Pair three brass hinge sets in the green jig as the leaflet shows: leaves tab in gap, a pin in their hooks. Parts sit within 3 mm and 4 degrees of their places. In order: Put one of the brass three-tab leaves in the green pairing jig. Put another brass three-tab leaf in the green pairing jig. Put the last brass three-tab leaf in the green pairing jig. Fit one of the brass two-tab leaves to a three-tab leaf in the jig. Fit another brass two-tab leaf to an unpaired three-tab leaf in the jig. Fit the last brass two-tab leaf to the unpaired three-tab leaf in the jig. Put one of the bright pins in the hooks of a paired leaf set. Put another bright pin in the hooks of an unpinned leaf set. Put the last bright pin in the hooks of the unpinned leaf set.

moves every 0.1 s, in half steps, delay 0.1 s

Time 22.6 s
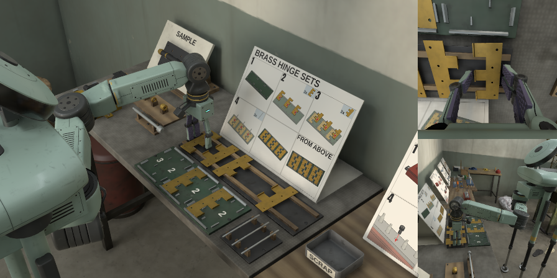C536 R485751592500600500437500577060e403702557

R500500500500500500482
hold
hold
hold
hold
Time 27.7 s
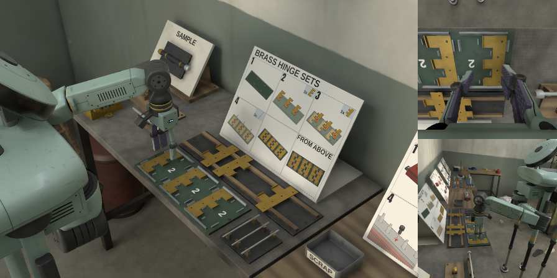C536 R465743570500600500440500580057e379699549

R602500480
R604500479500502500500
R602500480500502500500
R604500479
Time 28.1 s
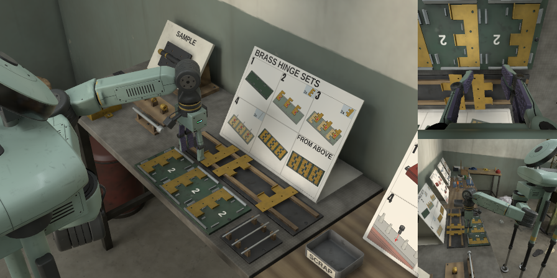C536 R486743565499600500441500581057e398697555

R599500481501502498500
R595500482501502498500
R575500486
R555504490500502500500
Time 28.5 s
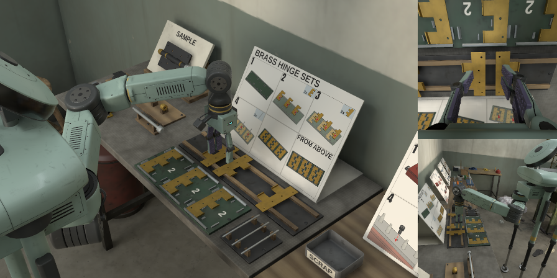C536 R505742562500600500442500581057e416696557

R528512496
R510518499
R500518500
R500512500
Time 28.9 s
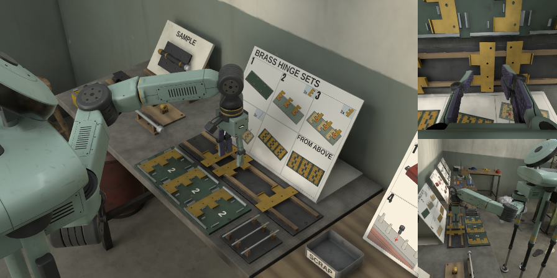C536 R509745561499600500442500582057e420697558

hold
hold
hold
R498512501500500500484
R498524501
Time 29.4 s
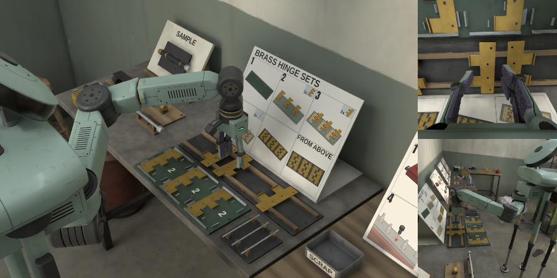C536 R509747561500600500442500582057e420698558

R500526500
R502518499
hold
hold
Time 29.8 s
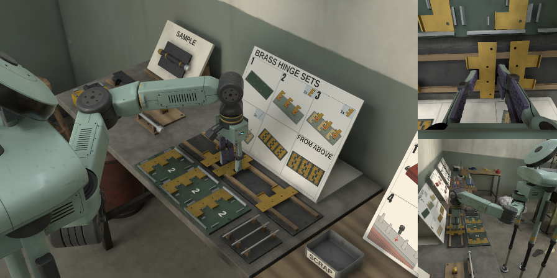C536 R509751561500600500442500582041e419700558

hold
R498500501500500500483
hold
R500500500
hold
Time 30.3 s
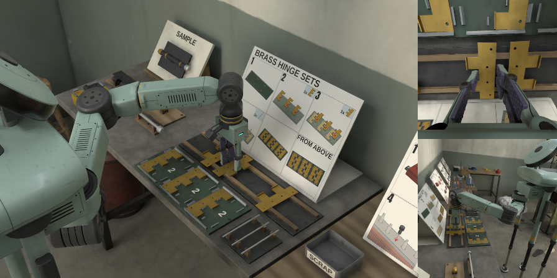C536 R509751561500600500442500582033e419700558

hold
hold
R500490500
R500474500
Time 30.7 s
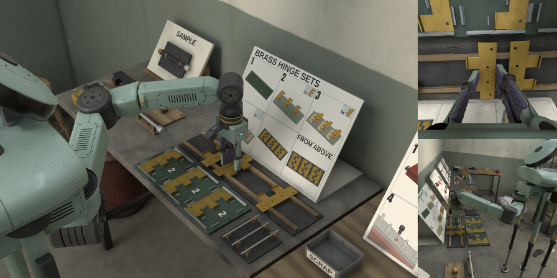C536 R509750561500600500442500582032e419699558

R494462500500486500500
R480460498500460500500
R465470500500430500500
R452484500500406500500
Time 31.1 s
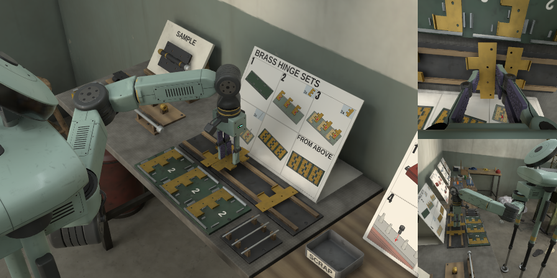C536 R505743561500600500423500564032e416694557

R448496499500394500500
R447500497500390500500e445468485
R446500500500388500500e444464481
R446498500500388500500
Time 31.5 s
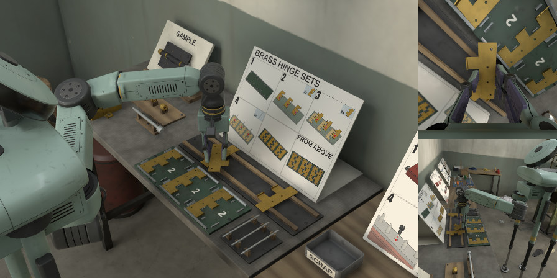C536 R494743561500600501400500492032e404688554

R446498500500388500500
R445500498500390500500e448496486
R445500498498388499500e445502485
R448500499498390499500e448512488
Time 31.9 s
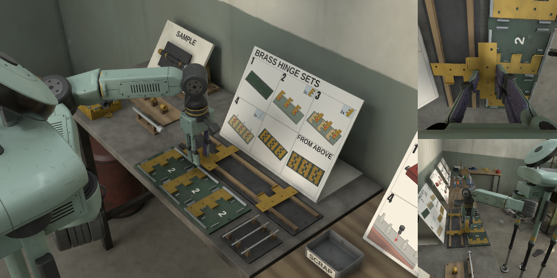C536 R483743560500600500435500424032e393686550

R446498500500386500500e451504483
R446500500501386502500e449494478
R446500500501388502500e450502480
R449498498498396501500e452502479
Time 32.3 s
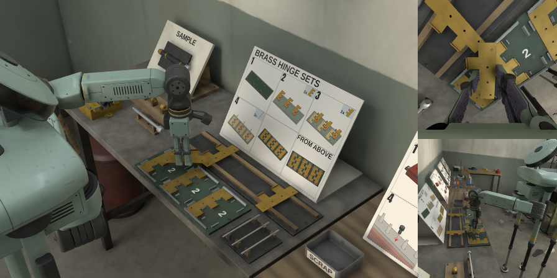C536 R472743560500600500510500401032e383686546

R456502499500408500500
R466506500500430500500e471490480
R479516500500456500500e480520498
R490526501498480501500e490538509
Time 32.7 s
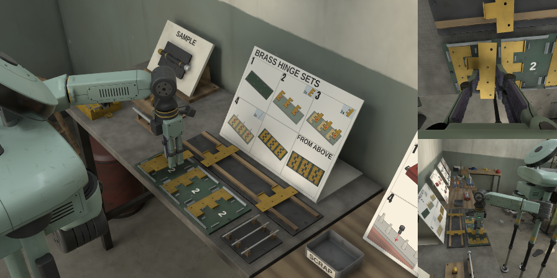C536 R465744560500600500558500419032e376686543

R498528501e497530509
R501524498
R502514499
R500506500
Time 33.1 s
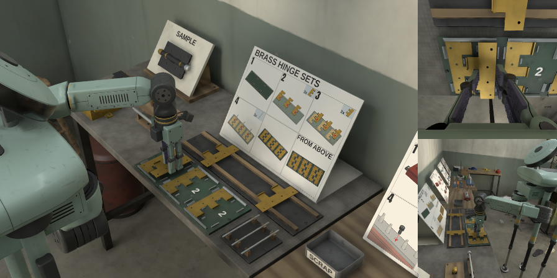C536 R464749560500600499560500420032e376691544

hold
hold
hold
R500504500
R501508502502500499500
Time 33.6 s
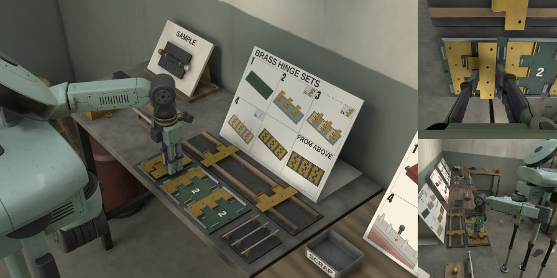C536 R464749560500600499560500420032e375691544

R501510502
R500510500
hold
hold
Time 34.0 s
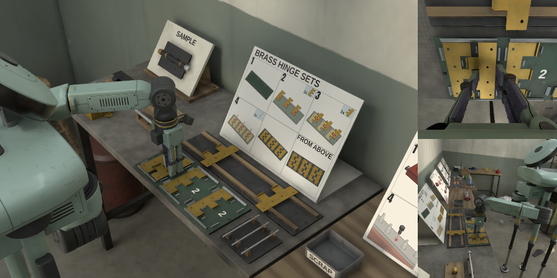C536 R464751560500600500560500420032e375692545

R500500500
hold
R500500500500500500510
R500500500500500500503
hold
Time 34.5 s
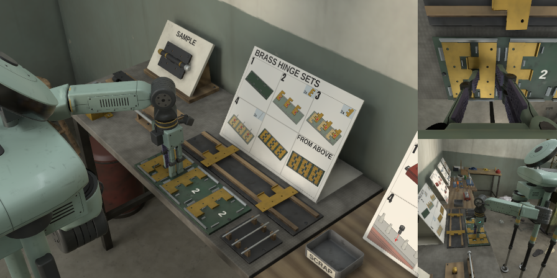C536 R465751560500600500560500420036e375692545

hold
hold
hold
R500482500
R502466501
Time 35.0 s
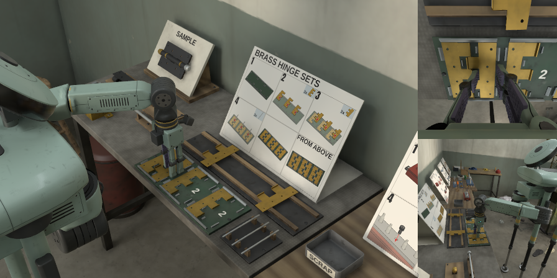C536 R464750560500600500560500420035e375691545

R521456508
R544460516
R568474524498498501500
R578490529
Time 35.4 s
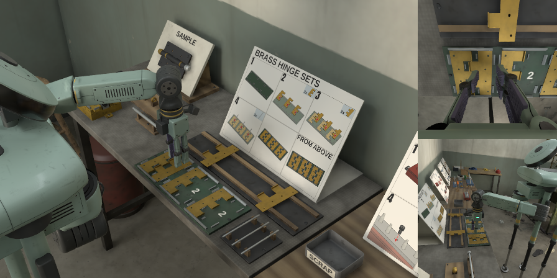C536 R472743563500600500561500421035e384687547

R586500530
R588502530
R584500529
R578500529502498499500
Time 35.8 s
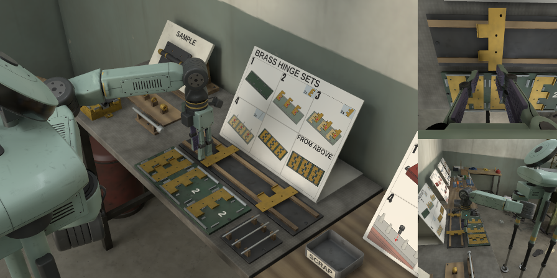C536 R490742569499600499561499421035e402687553

R563502523
R544504516
R524510510
R507518504
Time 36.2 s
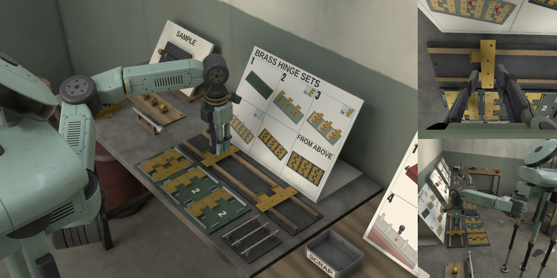C536 R500743573499600499562500421035e412688555

R500518500
R500514500
hold
hold
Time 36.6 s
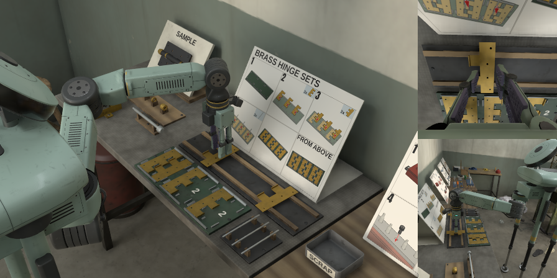C536 R500746573499600500562500421035e412689555

hold
R498512501502500499505
R498524501
R500524500
R500516500
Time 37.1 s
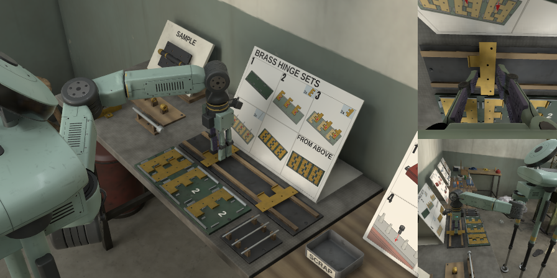C536 R500749573500600500562501421040e411691556

hold
hold
hold
R500500500500500500483
hold
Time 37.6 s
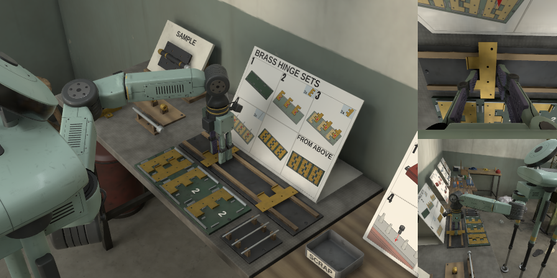C536 R500751573500600500562500421040e411691556

hold
hold
hold
hold
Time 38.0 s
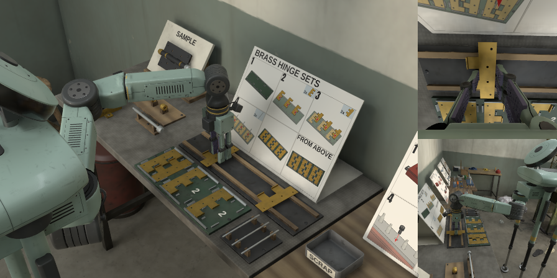C536 R500751573500600500562500421032e411691556

R500498500
R500482500
R499466496
R491460478
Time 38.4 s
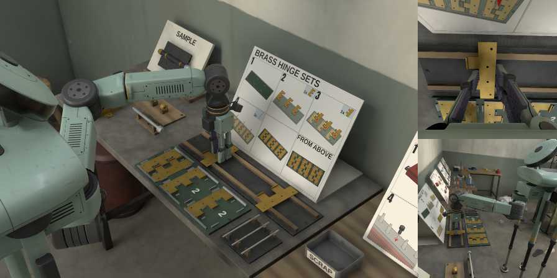C536 R500749573500600500562500421032e411690555

R480462456
R467478433
R461490418498502501500
R459500412
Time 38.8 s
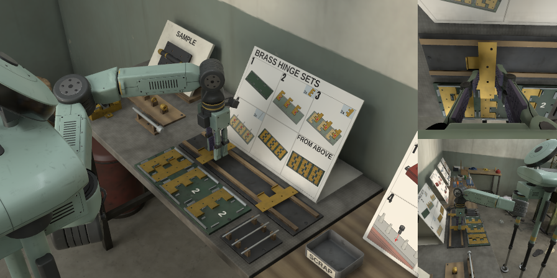C536 R495743563500600501562501421032e404685553

R458500408
R458500410498502501500e459496489
R461500418
R468504434
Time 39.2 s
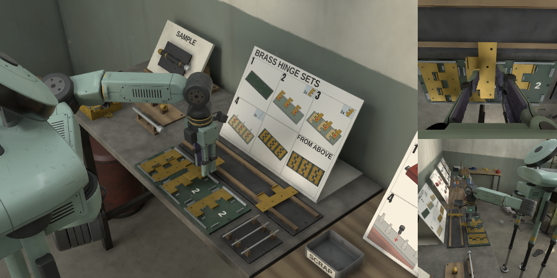C536 R486743545500600501561501420032e395684550

R477510452e484518503
R488522474e494542514
R497530490e501542516
R500526500
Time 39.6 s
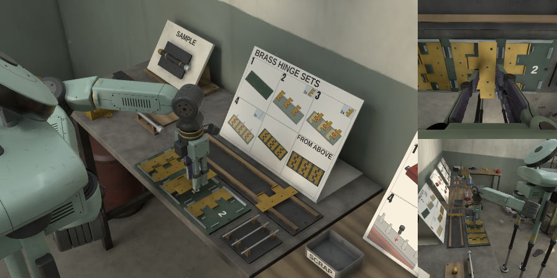C536 R482746536500600500561500420032e393689552

R502518499
R500510500
R500504500
hold
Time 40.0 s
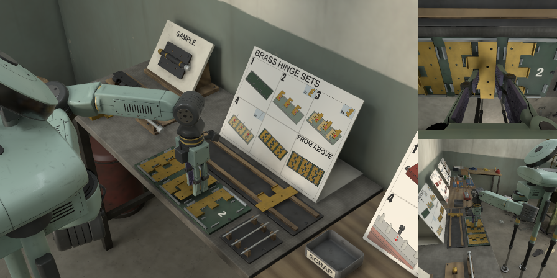C536 R482749536500600500561500420032e394691552

hold
R500504500
R500508500
R500510500
R500510500
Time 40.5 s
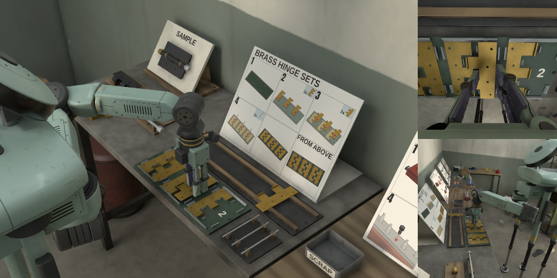C536 R482750536500600500561500420032e394691553

hold
hold
R500500500
hold
R500500500500500500510
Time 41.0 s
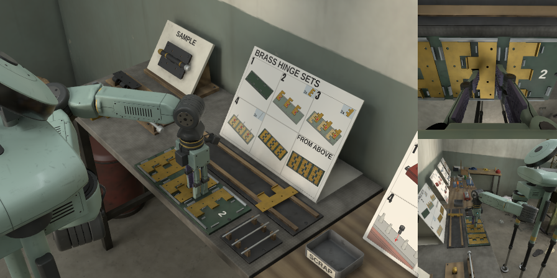C536 R482751536500600500561500420032e394691553

R500500500500500500503
hold
hold
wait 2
R500482500
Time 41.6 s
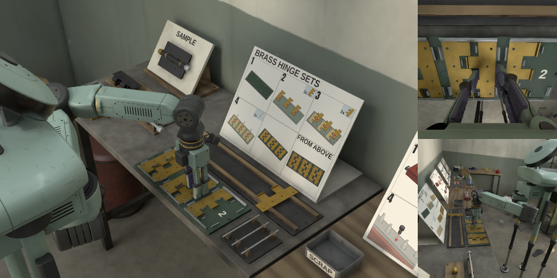C536 R482751536500600500561500420035e394691553

R504466499
R525454494
R552460486500502500500
R582476480
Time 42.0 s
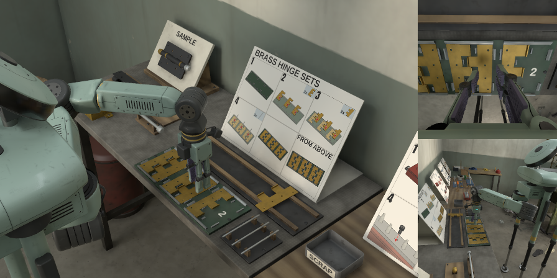C536 R488744535500600500560500420035e399687553

R598492477500502500500
R607498474
R609500474499502498500
R609500474
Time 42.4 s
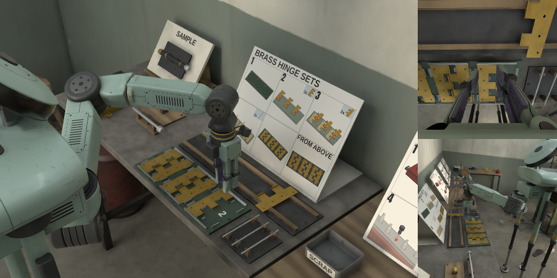C536 R508742530499600500559500419035e422685554

R610502475501502498500
R606502477
R598500477501502498500
R576500481499502498500
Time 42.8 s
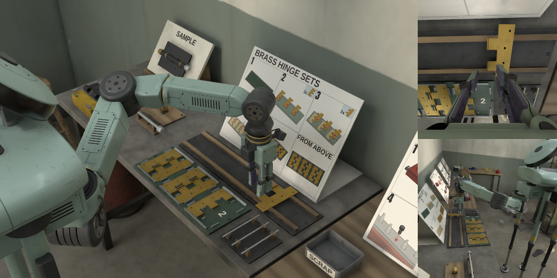C536 R530742525500600500558500419035e443685551

R555504488
R529512493
R512520498
R501518502
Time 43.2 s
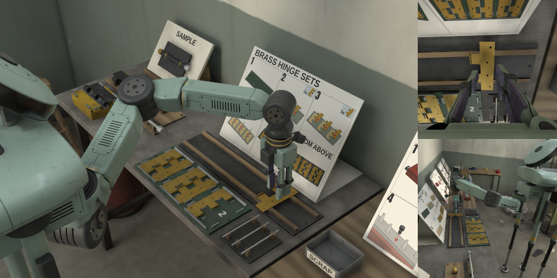C536 R537745523500600500558500418035e451686549

R499512502
R498506501
hold
hold
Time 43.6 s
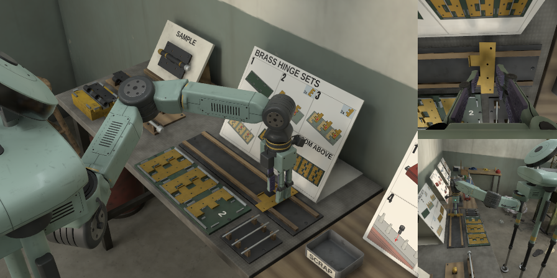C536 R537746523500600500558500418035e450687549

hold
R500512500500500500505
R500524500
R500526500
R502516499
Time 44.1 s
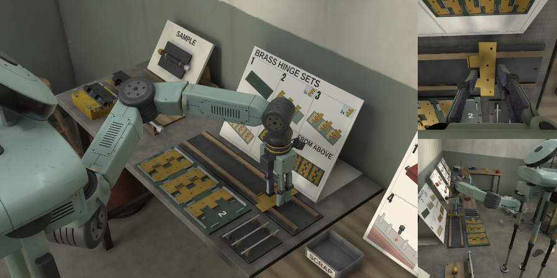C536 R537750523500600500558500418040e450689550

hold
R500502500
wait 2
R500500500500500500483
hold
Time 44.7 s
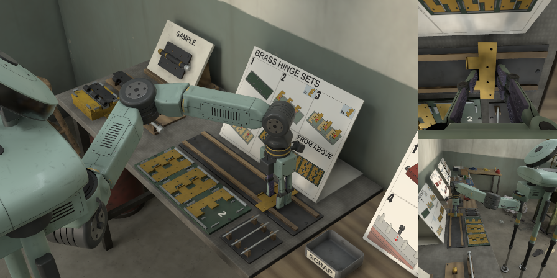C536 R537751523500600500558500418040e451689550

hold
hold
hold
hold
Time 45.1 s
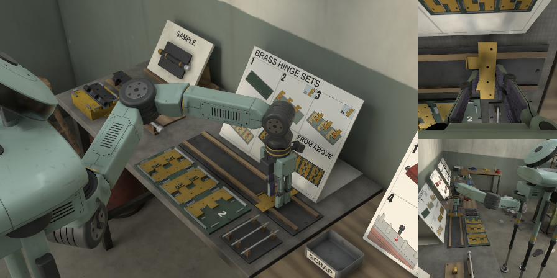C536 R537751523500600500558499418032e451689550

R500496500
R500482500
R498466499
R479460494
